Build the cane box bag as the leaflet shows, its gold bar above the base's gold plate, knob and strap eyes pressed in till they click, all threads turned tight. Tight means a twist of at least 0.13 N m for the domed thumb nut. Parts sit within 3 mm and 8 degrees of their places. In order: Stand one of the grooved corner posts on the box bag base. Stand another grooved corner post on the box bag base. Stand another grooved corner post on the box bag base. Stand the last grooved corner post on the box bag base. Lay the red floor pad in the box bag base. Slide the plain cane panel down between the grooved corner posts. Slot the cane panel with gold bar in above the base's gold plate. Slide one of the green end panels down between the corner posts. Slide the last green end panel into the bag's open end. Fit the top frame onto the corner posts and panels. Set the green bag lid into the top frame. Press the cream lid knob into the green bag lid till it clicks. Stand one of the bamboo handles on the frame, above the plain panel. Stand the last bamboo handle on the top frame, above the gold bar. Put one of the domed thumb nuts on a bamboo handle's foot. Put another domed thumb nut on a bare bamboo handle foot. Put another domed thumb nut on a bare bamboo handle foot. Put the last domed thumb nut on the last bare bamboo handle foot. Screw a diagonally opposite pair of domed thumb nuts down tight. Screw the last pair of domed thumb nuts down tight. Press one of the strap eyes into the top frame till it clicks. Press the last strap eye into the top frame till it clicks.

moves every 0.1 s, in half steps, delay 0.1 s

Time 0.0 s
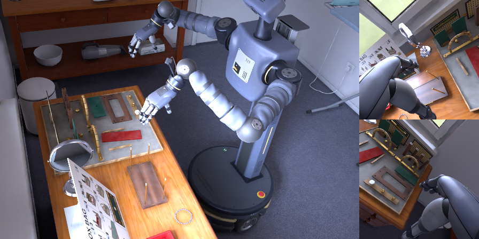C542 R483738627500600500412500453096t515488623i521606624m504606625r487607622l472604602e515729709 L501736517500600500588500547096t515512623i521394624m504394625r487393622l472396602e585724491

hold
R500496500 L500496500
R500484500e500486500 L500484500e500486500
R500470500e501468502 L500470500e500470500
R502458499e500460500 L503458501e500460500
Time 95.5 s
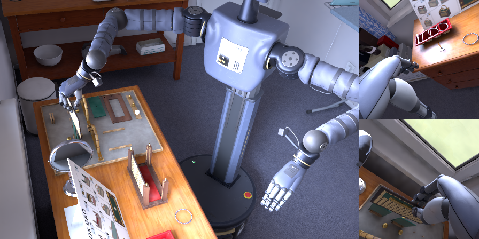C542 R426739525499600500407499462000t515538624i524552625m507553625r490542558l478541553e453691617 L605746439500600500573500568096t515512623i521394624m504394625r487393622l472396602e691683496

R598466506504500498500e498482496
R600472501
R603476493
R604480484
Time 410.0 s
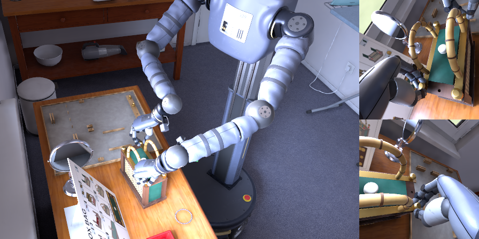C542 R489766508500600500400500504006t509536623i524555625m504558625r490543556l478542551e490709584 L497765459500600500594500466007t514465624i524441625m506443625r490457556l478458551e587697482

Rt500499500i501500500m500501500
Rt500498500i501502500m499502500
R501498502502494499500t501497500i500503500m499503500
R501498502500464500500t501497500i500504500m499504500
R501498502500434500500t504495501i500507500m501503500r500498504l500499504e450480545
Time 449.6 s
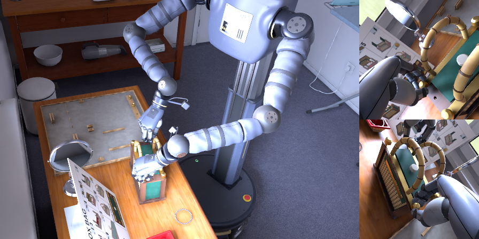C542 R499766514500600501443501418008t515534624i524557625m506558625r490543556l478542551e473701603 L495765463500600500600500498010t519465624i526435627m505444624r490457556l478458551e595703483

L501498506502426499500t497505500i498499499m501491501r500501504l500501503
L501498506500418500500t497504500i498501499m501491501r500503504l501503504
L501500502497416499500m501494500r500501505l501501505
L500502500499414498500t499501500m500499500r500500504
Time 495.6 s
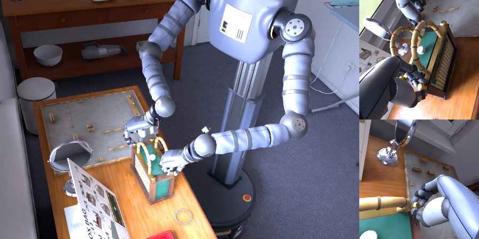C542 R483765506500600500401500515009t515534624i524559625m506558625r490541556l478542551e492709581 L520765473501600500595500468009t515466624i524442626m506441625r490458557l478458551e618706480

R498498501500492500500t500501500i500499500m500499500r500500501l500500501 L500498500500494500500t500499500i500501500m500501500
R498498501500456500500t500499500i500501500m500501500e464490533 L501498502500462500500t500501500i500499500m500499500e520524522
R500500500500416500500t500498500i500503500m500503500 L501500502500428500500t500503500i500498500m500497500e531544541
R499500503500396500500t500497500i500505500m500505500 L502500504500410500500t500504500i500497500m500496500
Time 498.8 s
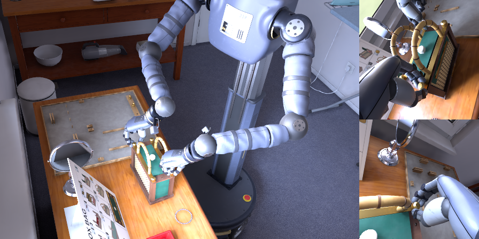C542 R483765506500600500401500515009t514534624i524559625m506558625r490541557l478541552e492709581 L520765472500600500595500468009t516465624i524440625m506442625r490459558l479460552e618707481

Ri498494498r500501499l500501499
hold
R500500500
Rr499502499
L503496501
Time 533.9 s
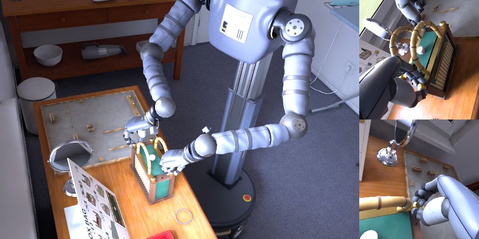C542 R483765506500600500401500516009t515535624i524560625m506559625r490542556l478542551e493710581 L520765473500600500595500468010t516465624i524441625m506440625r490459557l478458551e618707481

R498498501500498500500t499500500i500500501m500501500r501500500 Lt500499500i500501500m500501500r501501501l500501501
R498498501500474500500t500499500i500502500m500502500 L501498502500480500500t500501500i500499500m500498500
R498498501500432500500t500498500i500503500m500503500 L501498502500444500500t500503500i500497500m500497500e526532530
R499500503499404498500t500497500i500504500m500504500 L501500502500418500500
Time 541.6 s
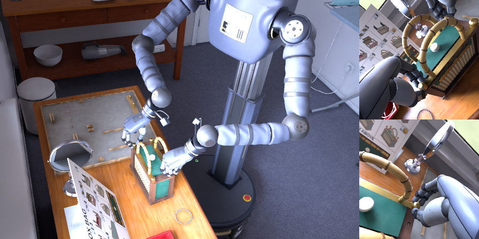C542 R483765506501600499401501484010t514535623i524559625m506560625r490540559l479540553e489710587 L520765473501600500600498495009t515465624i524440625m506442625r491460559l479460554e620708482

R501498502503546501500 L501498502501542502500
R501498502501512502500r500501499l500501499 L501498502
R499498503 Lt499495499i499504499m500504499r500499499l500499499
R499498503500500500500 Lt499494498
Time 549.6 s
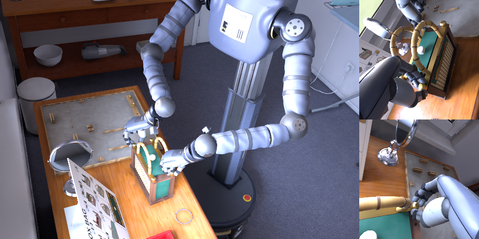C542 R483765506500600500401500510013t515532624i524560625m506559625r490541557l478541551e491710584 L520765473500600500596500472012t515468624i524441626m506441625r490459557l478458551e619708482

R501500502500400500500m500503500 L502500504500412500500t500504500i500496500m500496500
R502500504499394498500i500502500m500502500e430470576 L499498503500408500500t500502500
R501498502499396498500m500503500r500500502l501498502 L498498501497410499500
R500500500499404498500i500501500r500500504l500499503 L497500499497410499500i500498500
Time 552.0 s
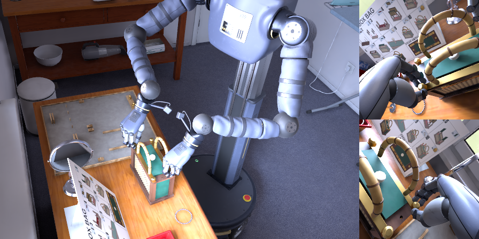C542 R483765506501600500427501431011t514534624i524560625m507559625r490540563l479539557e478705599 L520765473501600500589500546010t516466624i524442626m506441625r490460561l479460555e622718492

R500500500500604500500t502509498m499496498r500500497l500500498e564530427 L502500499500592500500l500500498
R500500500501604502500t502510497i499495498m500496498r500500497l500500498 L501498497501590502500t498490498r500499497l500499498
R500498500501590502500m500496498l500501498 L499498498503576503500
R501498502503550501500t502511497m500496499r500501497l500501498 L499498498503544501500
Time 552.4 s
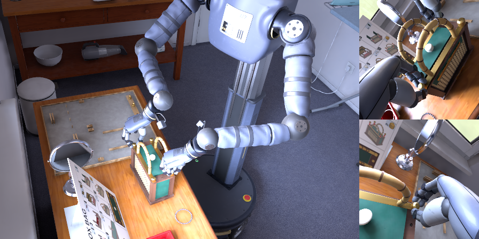C542 R483765506500600499400500500010t515534624i524560625m506558625r490540559l479540553e492711584 L520765473501600499598499481009t516466624i525442626m506441625r491459558l479460553e619708482

R501498502503516501500t501508498i499496499m500497499 Lt498490497r499499498l500499499
Rt501507498l500501499
Ri499496499r500502499
Rt501508498
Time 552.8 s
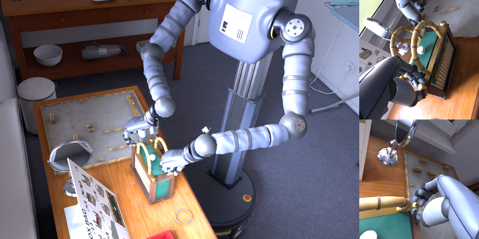C542 R483765506500600500401500515010t515534624i524560625m506558625r490541557l478541552e494711582 L520765473500600500595500469009t515466624i525442626m506441625r490458556l478459552e618707481

Rt501510497i499495499
Rt501508498i499496499
L502498499
hold
Rm500498499
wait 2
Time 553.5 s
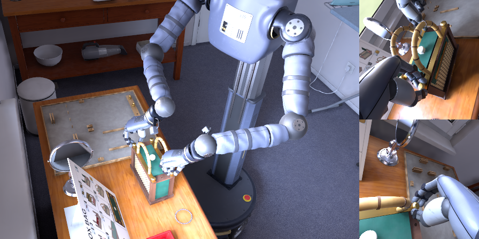C542 R483765506500600500401500514010t515534624i524560625m506558625r490543556l478542551e494711582 L520765473500600500595500469009t515465624i525442626m506441625r490458556l478459552e618707481

Rt501505499i499498500 Lt499494498i499504498m500503498r500499500
R500500500500492500500t500501500i500499500m500499500 L500498500500494500500t500499500i500501500m500501500r500500499
R500500500500456500500t500499500i500501500m500501500 L502498499500464500500t500501500i500499500m500499500r500501500
R500500500499420498500t500498500i500503500m500503500e442488562 L503498501500430500500t500503500i500498500m500498500r500501500
R499500503499402498500t500497500i500504500m500504500 L502500504499414498500t500504500i499497500m500497500e524540540
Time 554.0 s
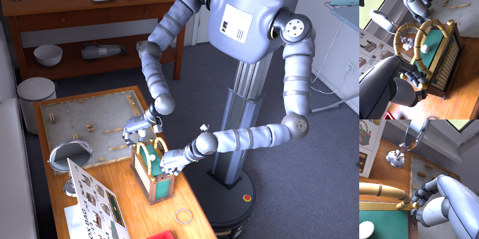C542 R483765506500600501401500483014t515532625i524561626m506560625r490543556l478542551e488710588 L520765472500600501600500495013t515467624i525439626m506438626r490459556l478459552e622709483

R499498503500396500500t500497500m500504500 L499500503498410501500t500505500i500494500m500496500r500500501l500501501
R501498502500398500500i500502500m500503500r500499501l500499501e437462566 L498500501498408501500t500503500i499495499m500497499r500501504l500501504
R500500500499404498500m500502500r500498504l500499504 L498500501500410500500l500501503
R499498498497422497500r500499503l500499503 L498502501499406498500i499500500m500500499r500501506
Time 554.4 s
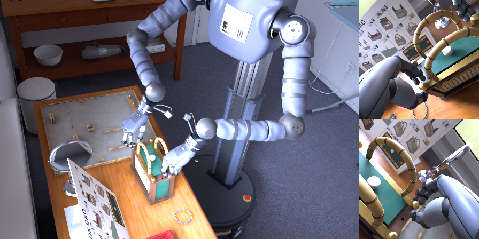C542 R483765506499600501439501421020t515529624i524565626m506564625r490541558l478541553e474702602 L520765473500600501581500559022t515471624i524434625m506435625r490460560l478460555e620720496

R500498500497442497500r500499502 L498502501499406498500m500501500l501502503
R500498500499466498500r500499505l501498503 L499500503499436498500r500500504
L500500504499474498500l501501503
Rr500500504l501499503 Lr500500502
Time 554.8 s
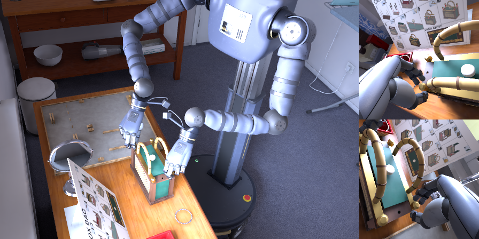C542 R482765506500600500464500407021t515529624i524565626m506564625r491540563l479539557e471698605 L520765473500600500545500589021t515471624i524435626m506435625r490460565l479462558e611726506

R502500499500500500500 L502502499
Rr500500502l500500501 Ll500499501
Rl500500501
hold
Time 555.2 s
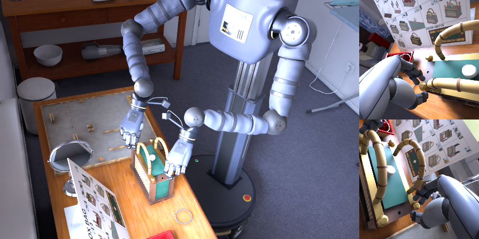C542 R483765506500600500464500407021t515529624i524565626m506564625r491540566l479538559e471698605 L520765473500600500545500589021t515471624i524435626m506435625r490460566l479461559e611726506

L499500503
hold
L500500500
hold
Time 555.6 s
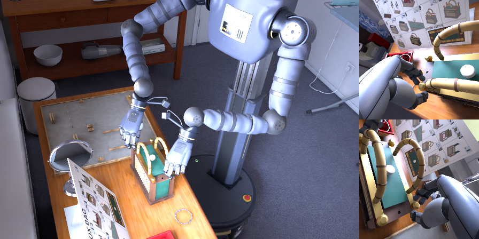C542 R483765506500600500464500407021t515529624i524565626m506564625r491540566l479538559e471698605 L520765473500600500545500589021t515471624i524435626m506435625r490460566l479461559e611726506

hold
Rt500505500i500494500m500495500 Lt500495500i500507499m500505500
hold
Rt500505500i500493500m500495500 Lt500495500i500506500m500505500
Rt500505500i499499499m500499500 Lt500495500i500499500m500499500
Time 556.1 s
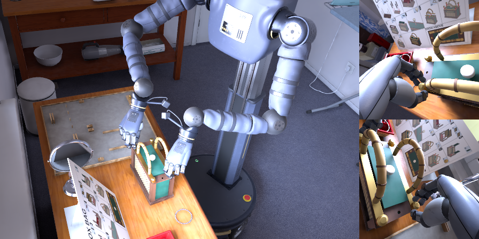C542 R482765506500600500464500407013t515533625i524561626m506561626r491540566l479538559e471698605 L520765473500600500546500589013t515468625i524440625m506439625r490460566l479461559e611726506

Rt500503499i499496498m500499499 L501500502500502500500t500498499i499501499m500501499
R501502502500504500500t501507497i499494498m500497498r499500498l500501499 L501500502500508500500t500494498i499503499m500503499r500499499l500500499
R500500500500522500500t501510496i499491497m500494497r500500497l501500498e508508494 L500500500500544500500t501491497i499506499m500506498r500500497l500500497
R502500499500544500500t501511497r500500497l501500497 L500500500500582500500t501490497i499507498m500506498l501500497
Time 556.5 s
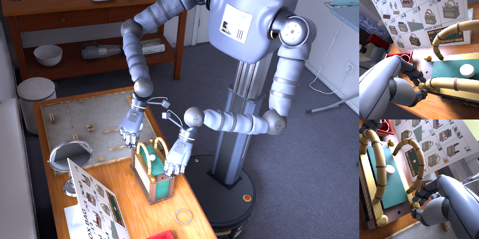C542 R482765506500600500461500408011t515534624i524560626m506560625r490540565l479539558e471699604 L520765473500600500551500586011t515466624i524440625m506439625r490460565l479461559e614725504

R504500498500566500500i498492498r500500497l501500497 L502498499501594502500t500492497i499505498r500500497e555454426
R502498499500584500500i498493498m500496499r500500497 L502498499501592502500t500490497r500500497l501499498
R502500499501598502500t504510497r500500497l500500498e555538441 L500500500501590502500r500500497l500500498
R500500500501604502500r500500497l500500498 L500500500501592502500r500500497l500500498
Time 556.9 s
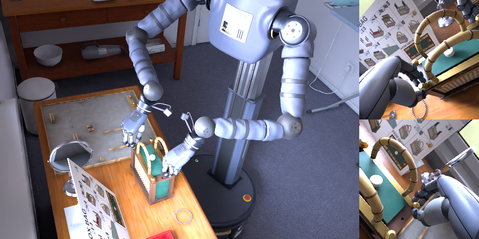C542 R483765506501600500419501441010t513535624i524559626m507559625r490540561l479539555e481707596 L520765473501600500594499534010t516465624i524441625m507440625r490460562l479460555e622714488

R500500500501604502500 L502498499502590499500r500500497l500500498
R500500500501598502500t504511496r500501497l500501498e567514423 L502498499502584499500
R500500500501564502500 L500498500501556502500t499491497r500499498l500499498
R501498502501526502500 L500498500501522502500
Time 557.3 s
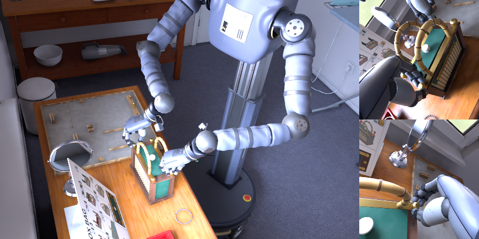C542 R483765506500600500400500510009t514535624i524559625m507559625r491540558l479540552e493711582 L520765472501600499596499473010t517465624i524440625m506440625r490460558l479460553e618706480

Rt504511497i499495498m499496498r499501499l500501499 L501498502
Lt497491497i499506498r499499499l500499499
hold
Rt502506498i499497499m500498499 L501498502t498496499i500503499m500502499
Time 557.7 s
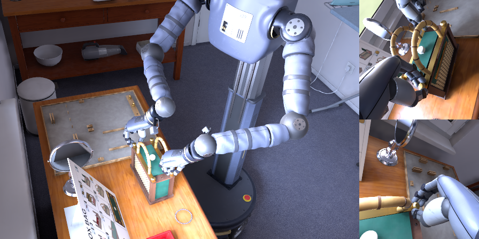C542 R483765506500600500401500515009t514534624i524558625m506559625r490541557l478541551e494711582 L520765473500600500595500468010t518465624i524440625m506441625r490459557l478459551e618706480

R498498501t500499500i499500500m501500500r501500500 Lt501500500i500500501m500501500r501501501l500501501
R498498501500476500500t500498500i500501500m501502500 L501498502500480500500t500501500i500498500m500499500e511514511
R498498501499432498500t500498500i500503500m500503500 L501500502500444500500t500503500i500497500m500497500e525536533
R500498500499404498500t500497500i500504500m500504500 L502500504500418500500t499503500i500497500m500496500
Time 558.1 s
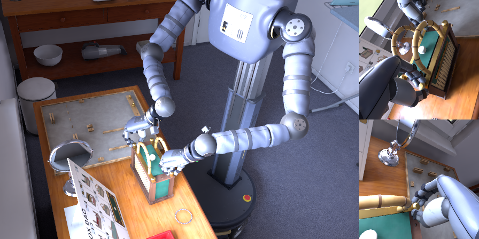C542 R483765506500600500400500501013t514532624i524559625m507560625r491541557l478541551e489710587 L520765472500600500598500480013t518467624i524439626m507439625r491460558l478460552e620709483

R499500503500394500500 L500498504500408500500i500498500
R501500502500396500500e432464570 L497498503500408500500
R501500502499402498500t501500500i500502500m500501500r499499504l500499504 L497500499498410501500
R500500500499414498500t501500500l500499503 L499502498497408499500t499501500i500499500r500500502l500500502
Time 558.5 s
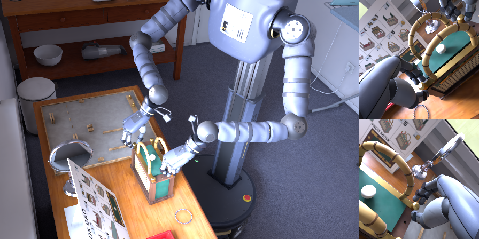C542 R483765506499600501427500431019t514529624i524563625m506564625r491541557l479541551e476703601 L520765473500600501589500545018t517469624i524436626m507436625r491460558l478460552e621720495

R500498500499432498500r499501505l500499506 L498500501499402498500t498501500r499499504l500500503
R500498500497456499500m500501500r500500505 L499500503499420498500t498501500r499500504l500501502
Rt500499500r500500504l501499504 L501500502497460499500r500501503l501502503
R500500500499496498500r500499503l501500502 Lt499501500r500501503l501501503
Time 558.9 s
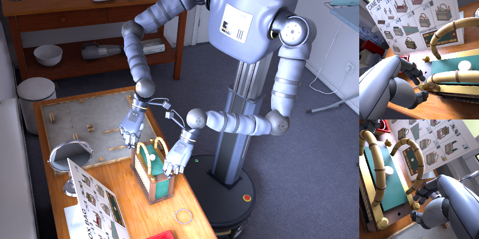C542 R482765506500600500463500407020t515529624i524565625m506564625r490541564l478539558e471699605 L520765473500600501548500588020t516470624i524435626m507436625r490460562l478460555e611726507

Ll501501503
Lr500500502
Ll500500502
Rt500504500i500496500m500497500 Lt500496500i500505500m500505500r500499502
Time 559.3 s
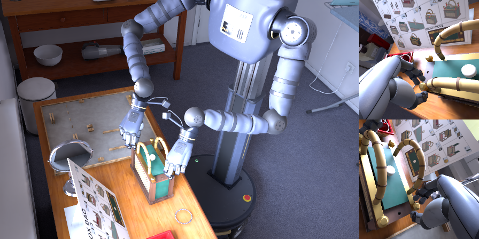C542 R483765506500600500463500407021t515529624i524565625m506565625r490540566l479539559e471698605 L520765473500600500546500589020t515471624i524435626m507436625r490461565l479462558e611726507

Ri500495500m500496500 Lt500495500i500506500l500499501
R500500500501498502500t500504500i500495500m500496500 Li500506500m500506500
Rt500504500m500496500e496492495 L500500500t500496500i500501499m500501499
R502500499500500500500t500502500i500500499m500496500 Lt500498499i499503499m500502499
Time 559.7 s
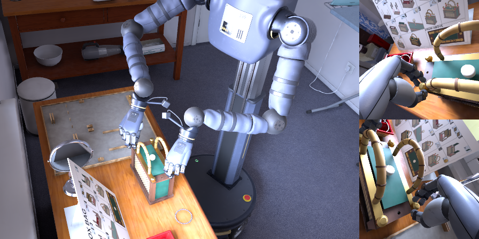C542 R482765506500600500464500407013t515532624i524561626m506561625r490540566l479539559e471698605 L520765473500600500546500589012t515467625i524440626m507440626r490460566l479461560e611726507

Rt501499500i499501500m500496501 Lt500494498i499505498m500503498r500500498l500500499
R500498500500506500500t501503499i499497500m500500499 L500500500500508500500t501490497i499507498m499506498r500500497l501500497
R500498500500524500500t501508498i499494499m500498498r500501498l500500499 L500500500500544500500t501489497i499507498r500500497
R502500499500544500500i500495499m500499498r500500497l500500497 L500500500500580500500r500500497l501500497
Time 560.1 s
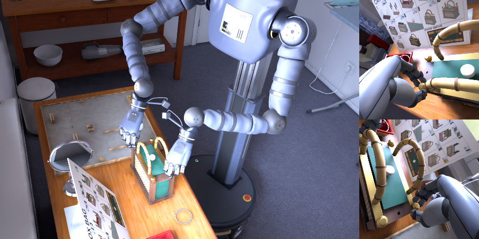C542 R482765506500600500460500408012t515532624i524560626m507559625r490540566l479539559e471699604 L520765473500600500552500585010t515466624i524441625m506441625r490460564l479461558e614725504

R504500498500566500500t500506499r500500497 L502498499501592502500r500500497
R502500499500584500500t501507498m500498499r500500497l501500497e545538457 L502498499503592501500r500500497l500500498
R500500500500598500500t503508498m499496499r500500497 L500498500502592499500t498491497r500500497l500500498
R499500498501604502500t505509497i499496498r500500497l501501498 L500498500501592502500
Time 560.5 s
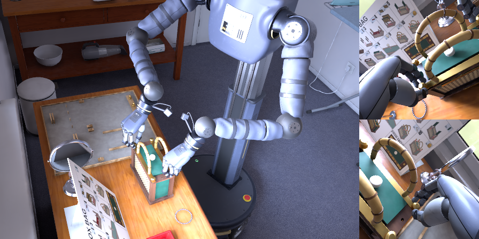C542 R483765506501600500419500442010t512534624i524559626m507559625r490540562l479539556e481707596 L520765473501600500594499534008t518465624i524441626m505443625r490460561l479461555e622715489

R501500497501604502500t505510497m500496498r500500497l500500498e570524420 L500498500501592502500t496491497i498507498m501502499r500499497l500499498
R500498500501598502500t504511497i499496499m500495498l500500498 L500498500503586501500
R500498500501564502500r500501497l500500498 L498498501503556501500
R501498502503526501500l500501498 Lt498495498m500497501r499499499l500499499
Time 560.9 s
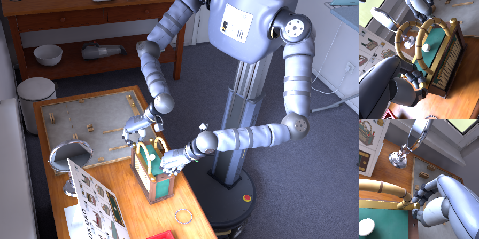C542 R483765506500600500401500510009t513535624i524558625m506560625r490540559l479540553e494711582 L520765472500600500596500471008t515465624i524439626m506445624r490459558l479460552e618707481

Rt505510497 Lt498494498
R501498502500500500500 Lt499492497i499509497m500499500l500499499
Rt506510497i498496498r500501499l500501499 Lt500491497m500504498r500499499
Lt500492498i499507498m500504499
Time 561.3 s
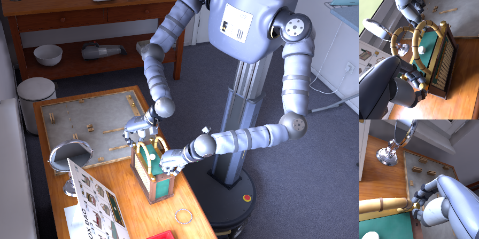C542 R483765506500600500401500515009t513535624i524558625m506560625r490541557l478541552e494711582 L520765473500600500595500468010t514466624i524440626m506442625r490458557l478459551e617707481

L502498499t500494498i499506498m500502499r500499499
R499496498t506510497r499502499 L504498498
hold
L504498498t501493498i498507498
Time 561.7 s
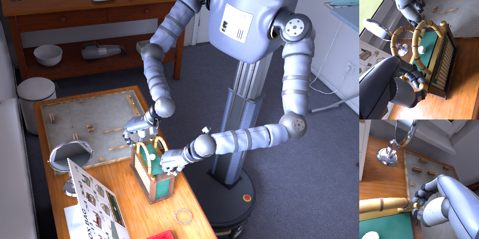C542 R483765506500600500401500515009t513534624i524558625m506560625r490543556l478542551e494711581 L520765473500600500595500468010t514466624i524440626m506443624r490457556l478458551e618707481

Lt501491498i498508498m500503499
Li498509497
hold
Rt505508498i499497499m500496498 Lt501493498i499507498
Rt502503500i500499500m500499500 Lt500498499i500502499m500501499
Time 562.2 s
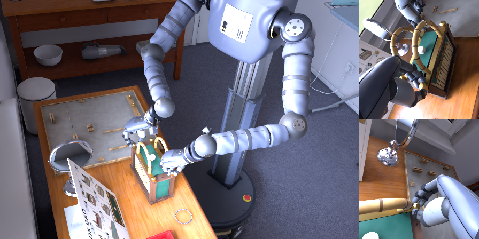C542 R483765505500600500401500515010t513534624i524558625m506560625r490543555l478542551e494711581 L520765472500600500595500468010t514466624i524439626m506443625r490457556l478458551e618707481

Rt500499500i500501500m500501500 Lt500501500i500499500m500499500
Rt500498500i500502500m500502500 L502500499t500502500i500498500m500498500
R501500502500494500500t500497500i500503500m500503500 Lt500503500i499497500m500497500
R501500502500462500500i500503500m500503500 L501500502500494500500t500504500i499497500m500496500
R501502502500430500500i500503500e449492554 L501500502500490500500t500502500i499497500
